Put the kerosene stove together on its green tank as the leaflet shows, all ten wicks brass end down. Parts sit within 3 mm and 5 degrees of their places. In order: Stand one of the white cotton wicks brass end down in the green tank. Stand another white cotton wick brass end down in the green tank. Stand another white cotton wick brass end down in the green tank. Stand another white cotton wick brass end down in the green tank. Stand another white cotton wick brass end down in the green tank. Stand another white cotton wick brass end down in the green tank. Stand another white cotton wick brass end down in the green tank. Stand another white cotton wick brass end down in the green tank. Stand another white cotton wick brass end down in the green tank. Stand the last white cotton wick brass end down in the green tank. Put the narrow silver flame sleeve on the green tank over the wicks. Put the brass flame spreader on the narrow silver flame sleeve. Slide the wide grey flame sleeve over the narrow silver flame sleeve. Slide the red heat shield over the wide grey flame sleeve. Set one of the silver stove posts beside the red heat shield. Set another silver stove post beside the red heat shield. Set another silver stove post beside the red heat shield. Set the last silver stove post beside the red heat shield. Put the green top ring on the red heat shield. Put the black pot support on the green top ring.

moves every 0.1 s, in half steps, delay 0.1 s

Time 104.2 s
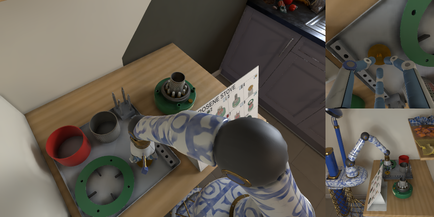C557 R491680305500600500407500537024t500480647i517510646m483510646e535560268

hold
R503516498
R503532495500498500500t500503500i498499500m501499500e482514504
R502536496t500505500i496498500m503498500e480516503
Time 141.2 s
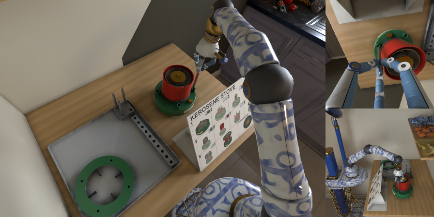C557 R549639390495600499400495498006t500490645i510506645m490506646e563574311

R502504499
R503508500
R503510500
R502510499
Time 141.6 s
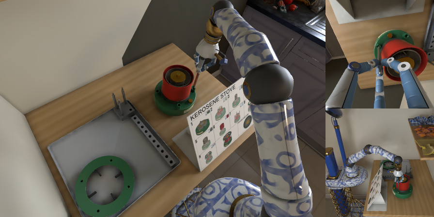C557 R550641391495600499400495498006t500490645i510506645m490506646e564574311

R502510499
R500508500
R500508500
R500508500e492502499
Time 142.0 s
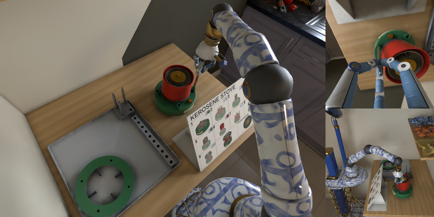C557 R550643390495600499400495498006t500490645i510506645m490506646e563574311

R500508500
R499510498
R499510498500500497500
R497508500
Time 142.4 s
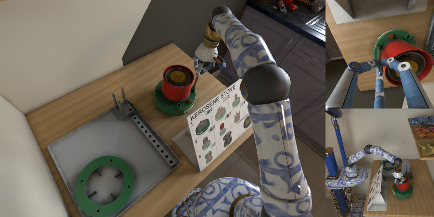C557 R550645390496600499400496498006t500490645i510506645m490506646e562574311

R498510501
R500510500
R500510500t500511494i484490490m518492489
R499506498502500499500
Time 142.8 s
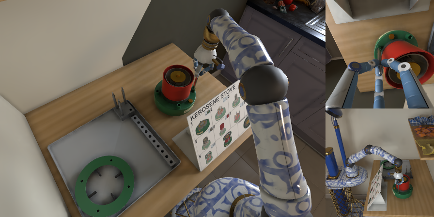C557 R550647390496600499400496498006t500490645i509507645m489504646e561575311

hold
R500500500500500500500
Ri485489490m519493489
hold
